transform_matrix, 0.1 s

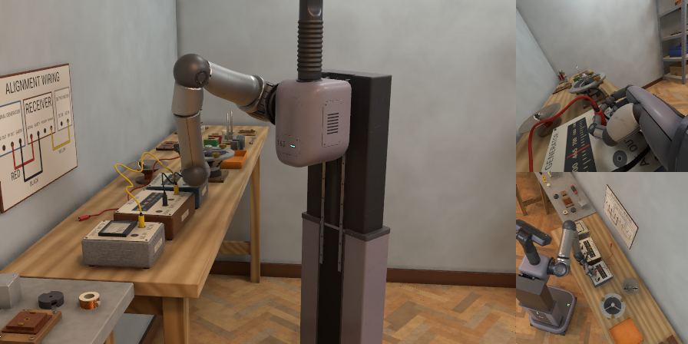R 198 -370 959, 3 -94 -33, -100 -4 4, 3, tips 16 28 91, 16 48 92, 5 38 52, -8 36 47. Base. Camera 1118 1075 1418, -62 -74 -26, -77 64 0
matrix: 0.051 -0.998 0.029 0.198 -0.324 -0.044 -0.945 -0.370 0.945 0.039 -0.326 0.959; gripper: 0.003; thumb: 0.016 0.028 0.091; index: 0.016 0.048 0.092; middle: 0.005 0.038 0.052; ring: -0.008 0.036 0.047
base: 0.000 0.000 0.000

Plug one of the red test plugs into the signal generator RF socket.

matrix: 0.052 -0.998 0.029 0.198 -0.325 -0.044 -0.945 -0.369 0.944 0.039 -0.327 0.957; gripper: 0.000; thumb: 0.018 0.035 0.088; index: 0.017 0.042 0.089; middle: 0.005 0.037 0.053
